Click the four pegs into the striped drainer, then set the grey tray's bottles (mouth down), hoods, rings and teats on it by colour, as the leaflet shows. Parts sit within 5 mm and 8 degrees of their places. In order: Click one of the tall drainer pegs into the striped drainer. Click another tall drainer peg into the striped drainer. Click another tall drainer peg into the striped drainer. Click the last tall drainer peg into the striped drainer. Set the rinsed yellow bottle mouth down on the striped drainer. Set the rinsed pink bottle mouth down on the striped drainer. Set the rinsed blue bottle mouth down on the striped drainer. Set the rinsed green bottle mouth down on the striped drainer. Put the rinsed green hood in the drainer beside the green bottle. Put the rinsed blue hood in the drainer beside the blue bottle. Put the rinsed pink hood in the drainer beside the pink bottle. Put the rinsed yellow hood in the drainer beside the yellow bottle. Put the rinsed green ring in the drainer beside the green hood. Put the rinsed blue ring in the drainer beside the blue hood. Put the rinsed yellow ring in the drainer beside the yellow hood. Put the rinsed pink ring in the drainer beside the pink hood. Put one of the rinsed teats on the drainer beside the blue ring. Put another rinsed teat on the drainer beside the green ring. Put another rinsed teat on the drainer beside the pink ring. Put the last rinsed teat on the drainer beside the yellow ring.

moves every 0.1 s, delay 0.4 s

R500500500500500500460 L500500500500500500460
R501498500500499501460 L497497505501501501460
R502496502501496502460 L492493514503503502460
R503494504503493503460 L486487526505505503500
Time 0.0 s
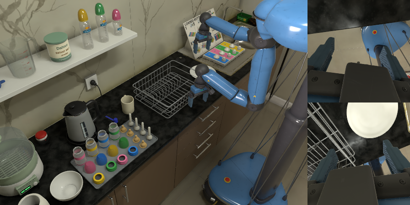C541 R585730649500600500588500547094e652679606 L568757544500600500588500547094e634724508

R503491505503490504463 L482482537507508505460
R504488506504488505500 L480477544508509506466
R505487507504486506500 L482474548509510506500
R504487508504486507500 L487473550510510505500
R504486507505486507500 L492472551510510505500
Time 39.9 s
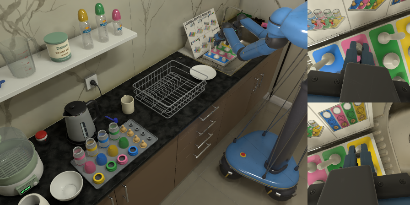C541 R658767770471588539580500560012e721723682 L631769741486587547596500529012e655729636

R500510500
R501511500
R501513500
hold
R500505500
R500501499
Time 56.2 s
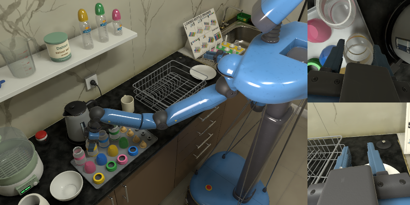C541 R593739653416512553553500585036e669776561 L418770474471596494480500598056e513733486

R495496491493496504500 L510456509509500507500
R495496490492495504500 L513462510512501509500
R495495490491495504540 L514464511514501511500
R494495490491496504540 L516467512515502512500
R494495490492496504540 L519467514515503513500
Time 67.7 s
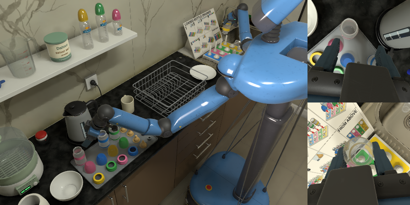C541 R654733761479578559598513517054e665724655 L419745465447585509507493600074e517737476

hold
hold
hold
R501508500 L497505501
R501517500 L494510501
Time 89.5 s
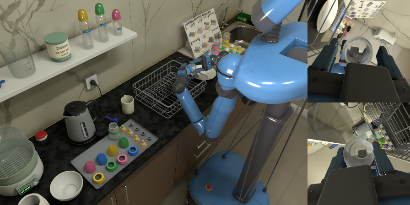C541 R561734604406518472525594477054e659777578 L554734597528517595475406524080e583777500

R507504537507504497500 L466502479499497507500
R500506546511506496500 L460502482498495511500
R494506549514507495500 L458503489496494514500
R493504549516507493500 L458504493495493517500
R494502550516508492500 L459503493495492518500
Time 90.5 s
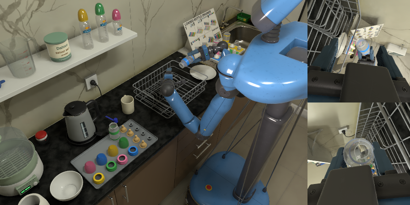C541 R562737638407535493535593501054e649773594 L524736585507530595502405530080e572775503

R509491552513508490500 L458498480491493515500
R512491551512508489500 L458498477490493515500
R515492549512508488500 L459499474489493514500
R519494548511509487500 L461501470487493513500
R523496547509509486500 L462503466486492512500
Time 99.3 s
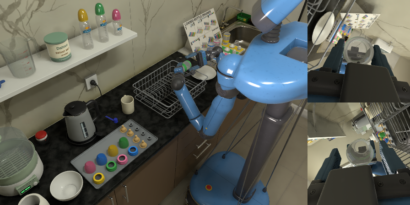C541 R556734614410514458525594477080e650774590 L547734603518519596475406523056e579776505

hold
R500500499500500500464
hold
R500499500
hold
hold
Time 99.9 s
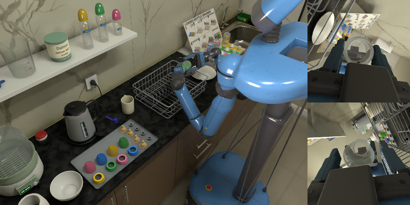C541 R554734611410513458525594476080e649774588 L547734603518519596475406523056e579776505

hold
hold
hold
hold
hold
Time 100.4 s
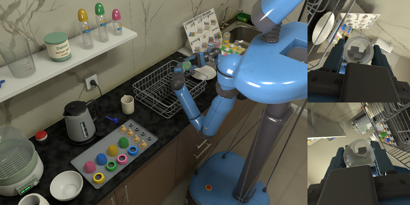C541 R554734611410513458525594476055e649774588 L547734603518519596475406524056e579776505

L500500500500500500524
hold
hold
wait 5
R503500504 L497499496
R509501512 L491499490
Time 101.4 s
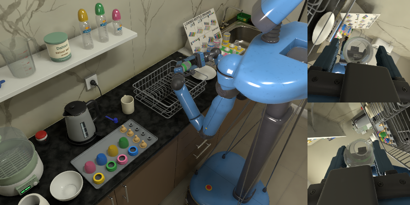C541 R554734611410513458525594476055e649774588 L547734603518519596475406524080e579776505

R516501523 L486500486500499503500
R523501531499500499500 L484501484500498507500
R528501538500500499500 L484501484499497511500
R529501542502501499500 L485500486499496515500
R526501545504503498500 L486500488499495517500
R522501549505504497500 L487500488499495517500
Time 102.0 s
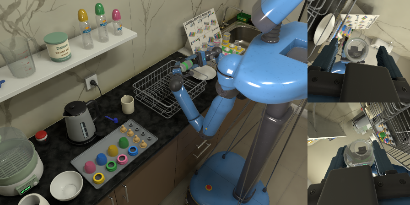C541 R557735616410513458525594476055e650774590 L543734600517520597476406523080e578776504

R517501551507506497500 L486500487499495517500
R511501553508508495500 L486500488499495517500
R506501555510509494500 L486500488499495517500
R502500556511509493500 L486500488499495517500
R500499556511509492500 L486499487499495517500
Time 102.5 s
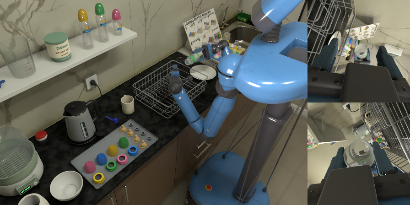C541 R571735637409517461526594479055e651771602 L536734593505524597498403524080e579776502

R501497556511510492500 L486499487500495517500
R503494555512510491500 L487499487500495517500
R506492555512509490500 L487498487499495517500
R509490555512509490500 L486498487499494517500
R511489554511509490500 L487498488499495517500
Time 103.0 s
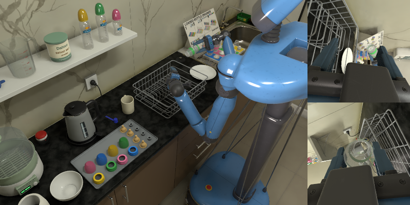C541 R575736670408533480535593492055e649762620 L527734585487524596530409527080e583777498

R514488552511509490500 L487497488499495517500
R517488552511509489500 L487495487499495517500
R521489550510509487500 L488494487499495517500
R525491548509509486500 L488493487500495517500
R529494546509509485500 L488492487500495517500
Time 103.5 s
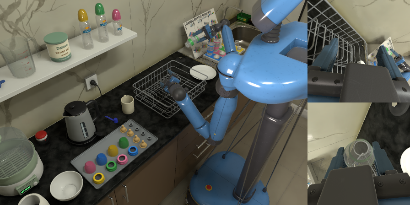C541 R579731700414551503551586504055e647749636 L520734578471519594555423532080e588777495

R532497543507508484500 L489491488499494517500
R535501539506508483500 L490488489499494517500
R538504535505507483500 L491487489500495517500
R540504531503507483500 L492486490500495517500
R542504528502506482500 L494485491499495517500
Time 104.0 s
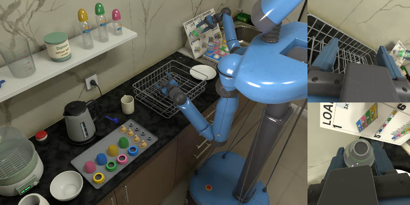C541 R592727727430567526571570509055e647733648 L513730571458508590574445539080e593777492

R543503524502505481500 L495483492499495517500
R544501521501505481500 L496482493499495516500
R545499518500504481500 L497482494499495517500
R546498515500504482500 L497482494500495517500
R544504512499503483500 L497484493500495516500
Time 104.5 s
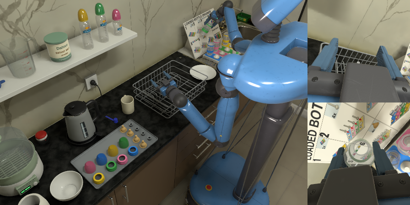C541 R613728746458583538590544503055e649720655 L508723565449494586583472548080e596777491

R540515509498503484500 L497489492499495516500
R529522505499502488500 L498495494499496514500
R514525502500501493500 L499502497500498510500
R504520500500500497500 L500504499500498506500
R500509499 L500502500500499503500
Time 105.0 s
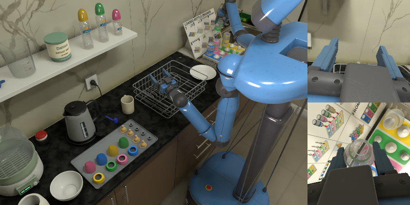C541 R637729755490591539599512496055e653709660 L506714562445478581583499556080e596777491

L500500500
hold
hold
hold
R500508500
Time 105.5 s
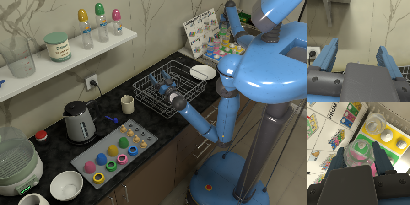C541 R645739756502592538600500494055e653712659 L506714560446470579579514560080e599777490

R500518500
R500528500
R500535500
R500536500
R500531499
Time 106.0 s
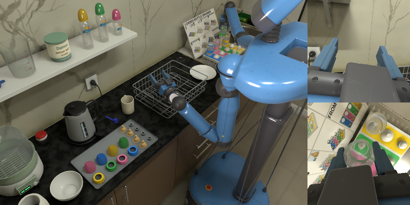C541 R645742756502592538600500494055e653712659 L506714560446470579579514559080e599777490

R500522499
R500516499
R500510500
R500507500500500500511
hold
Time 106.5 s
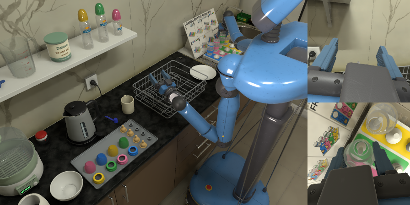C541 R645759756502592538600500494055e654720656 L506714560446470579579514559080e599777490

hold
hold
hold
hold
hold
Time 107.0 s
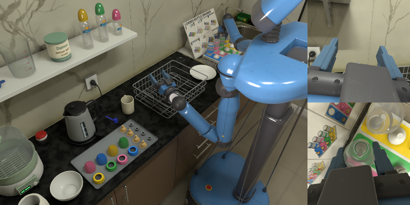C541 R645763756502592538600500494055e654722655 L506714560446470579579514559080e599777490

hold
R500490496 L500495500500500500492
R498480490500500501506 L500490502
R490475479501496503500 L499488507498502498500
R481476469502493505500 L497489512495504496500
R473484461503491506500 L494492516493504495500
R467492458503490507500 L491498518493503493500
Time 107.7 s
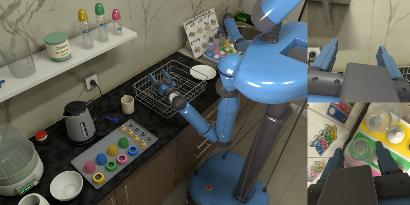C541 R645760755502592538600500494066e654722655 L506712561446470579579514559080e598777491

R465496457502489507500 L490503518492502491500
R464497456503489507500 L490505517492501491500
R465497456503489507500 L489504515492500491500
R465496455503489506500 L489504512493499490500
R464495455504489506500 L489504510493498490500
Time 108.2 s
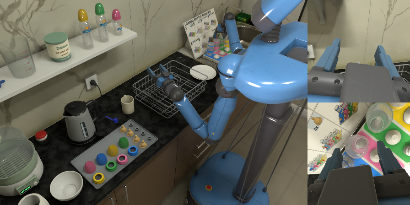C541 R632751736486590542599511509072e652739645 L502709569449483584584511553072e584777496

R464496456504489506500 L489505508494497490500
R465496456503489505500 L490506506495496490500
R465496456504490504500 L491507504495495490500
R465496455504489504500 L493509503495495490500
R465496455504489503500 L494510501496495490500
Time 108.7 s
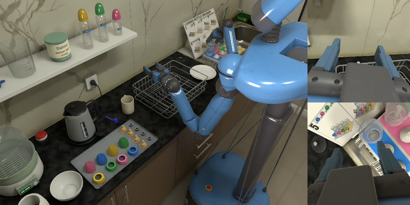C541 R613749712467584544593520530072e648754631 L496711576446504584584503554072e570774504

R465496455504489503500 L494510500496495490500
R465496455504489502500 L495512499496494490500
R466496456504489502500 L496513498496494490500
R466496455504488501500 L497513497496494490500
R466497455504488500500 L498513497497494490500
